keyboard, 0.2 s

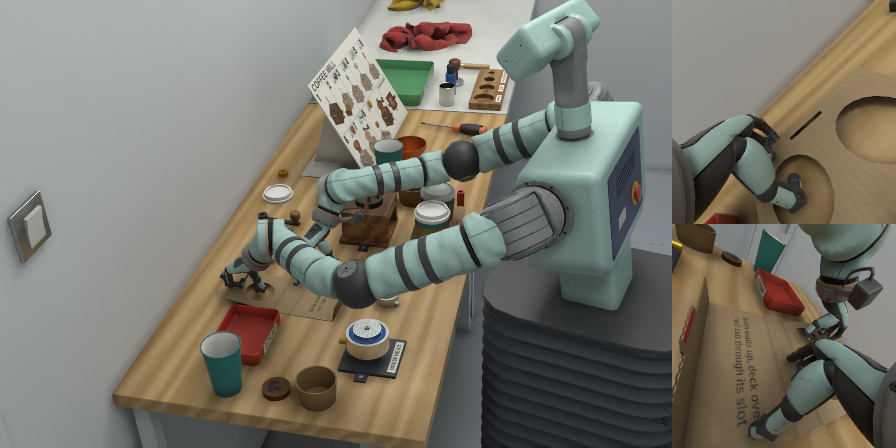R -120 1172 1637, 11 98 -18, -88 1 -47, 62, tips 13 -11 102, 13 91 103, 5 36 63. L -277 1180 1600, 5 99 9, 95 -1 -32, 29, tips 13 -10 91, 13 -68 91, 6 -37 62. Base. Camera 1182, -3 54 84, 100 6 0

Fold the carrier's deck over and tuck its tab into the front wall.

R> x15 index 0 1 0 L> d7 r2 s3 x1
